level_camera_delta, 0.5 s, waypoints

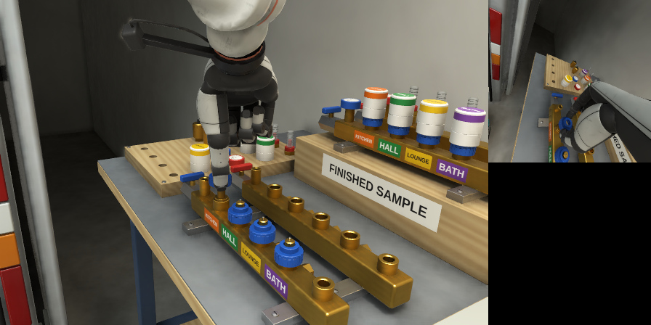R -30 235 601, -1 100 0, 0 0 100, 14, tips 22 44 176, 22 94 178, 9 64 89, -15 61 80, -31 59 73. Base. Camera 1202, 1 34 94, 100 -2 0

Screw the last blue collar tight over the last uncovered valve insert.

R500524500500500500486t501512496i502487497m500499500r500501500l501500501 B500500501
